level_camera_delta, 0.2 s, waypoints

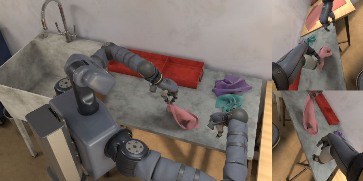R 300 1035 809, 0 100 -3, -27 3 96, 21, tips 15 22 124, 15 73 125, 7 43 74, -10 40 66, -21 39 60. L 101 961 941, -1 100 0, -100 -1 -6, 0, tips 15 -40 123, 16 -55 124, 6 -45 63, -10 -43 56, -22 -42 51. Base. Camera 1141, -4 68 73, 100 6 0

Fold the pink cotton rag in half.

R500500500500500500501t500500500i500500500m500500499r500500500l500500499 L478516503500500500500t504471486i506528485m500501501r500500500l501501500 B500500500
